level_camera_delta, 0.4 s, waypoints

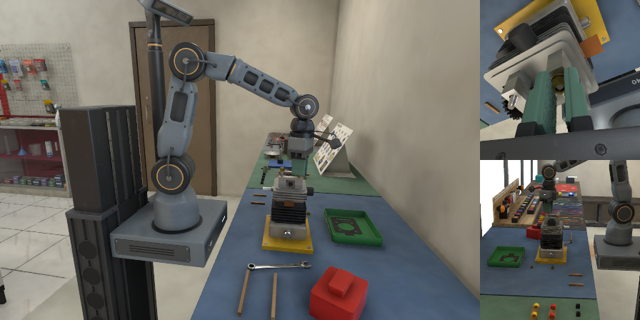R 181 224 757, 0 100 -1, -48 -1 -88, 12. Base. Camera 456, 0 25 97, 100 -1 0

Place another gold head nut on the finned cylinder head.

R501501499500610498488 B500500500
